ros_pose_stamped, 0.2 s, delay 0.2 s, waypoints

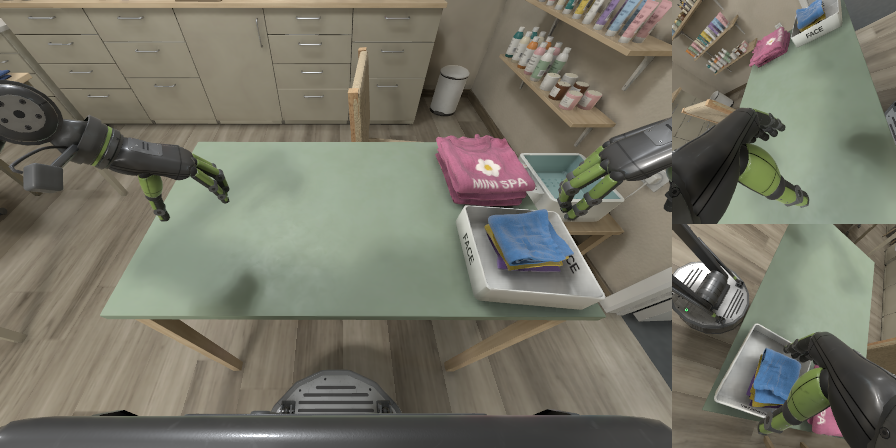R 348 -421 239, -8 -33 -94, 20 92 -34, 96, tips 15 -10 124, 21 103 125, 4 104 125, -13 105 122, -28 103 103. L 412 258 177, 1 -2 -100, -44 90 -2, 90, tips 15 6 125, 21 -99 126, 4 -99 126, -13 -100 122, -28 -99 105. Base. Head 0 52. Camera 96 -1 523, 62 0 -79, 0 -100 0
right_pose: {position: {x: 0.3485, y: -0.4215, z: 0.2386}, orientation: {x: -0.104, y: -0.979, z: 0.172, w: 0.022}}
right_gripper: {position: 0.0960}
right_thumb: {thumb_x: 0.0151, thumb_y: -0.0096, thumb_z: 0.1236}
right_index: {index_x: 0.0214, index_y: 0.1035, index_z: 0.1250}
right_middle: {middle_x: 0.0038, middle_y: 0.1043, middle_z: 0.1253}
right_ring: {ring_x: -0.0128, ring_y: 0.1048, ring_z: 0.1218}
right_little: {little_x: -0.0280, little_y: 0.1026, little_z: 0.1033}
left_pose: {position: {x: 0.4117, y: 0.2581, z: 0.1765}, orientation: {x: -0.224, y: 0.975, z: -0.012, w: 0.001}}
left_gripper: {position: 0.0902}
left_thumb: {thumb_x: 0.0149, thumb_y: 0.0059, thumb_z: 0.1246}
left_index: {index_x: 0.0213, index_y: -0.0994, index_z: 0.1255}
left_middle: {middle_x: 0.0040, middle_y: -0.0992, middle_z: 0.1257}
left_ring: {ring_x: -0.0127, ring_y: -0.0998, ring_z: 0.1220}
left_little: {little_x: -0.0278, little_y: -0.0986, little_z: 0.1053}
base: {forward: 0.0000, left: 0.0000, turn_left: 0.000}
head: {pan: -0.001, tilt: 0.906}

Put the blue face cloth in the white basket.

right_pose: {position: {x: 0.3347, y: -0.4291, z: 0.2514}, orientation: {x: -0.105, y: -0.979, z: 0.173, w: 0.022}}
right_thumb: {thumb_x: 0.0146, thumb_y: -0.0125, thumb_z: 0.1230}
right_index: {index_x: 0.0215, index_y: 0.1061, index_z: 0.1241}
right_middle: {middle_x: 0.0038, middle_y: 0.1066, middle_z: 0.1253}
right_ring: {ring_x: -0.0127, ring_y: 0.1070, ring_z: 0.1218}
right_little: {little_x: -0.0280, little_y: 0.1033, little_z: 0.1031}
left_pose: {position: {x: 0.3952, y: 0.2606, z: 0.1918}, orientation: {x: -0.232, y: 0.973, z: 0.000, w: -0.004}}
left_gripper: {position: 0.0960}
left_thumb: {thumb_x: 0.0149, thumb_y: 0.0119, thumb_z: 0.1236}
left_index: {index_x: 0.0213, index_y: -0.1054, index_z: 0.1245}
left_middle: {middle_x: 0.0040, middle_y: -0.1062, middle_z: 0.1257}
left_ring: {ring_x: -0.0127, ring_y: -0.1068, ring_z: 0.1220}
left_little: {little_x: -0.0278, little_y: -0.1046, little_z: 0.1023}
base: {forward: -0.0002, left: 0.0003, turn_left: 0.000}
